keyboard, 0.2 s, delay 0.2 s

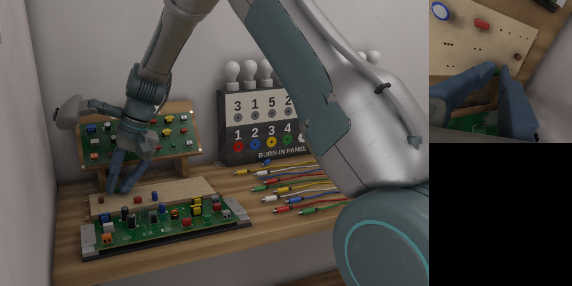R -241 369 814, -38 92 -3, -88 -37 -30, 13. Base. Camera 398, -1 32 95, 100 3 0

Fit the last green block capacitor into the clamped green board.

> d18 r14 s33 x5
